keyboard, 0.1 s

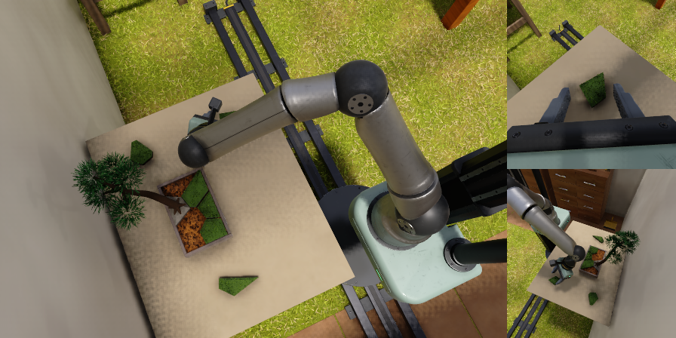R -85 974 400, 19 75 64, 96 -1 -28, 64. Base. Camera 1041, 0 97 26, 100 0 0

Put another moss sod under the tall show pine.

> f1 w1
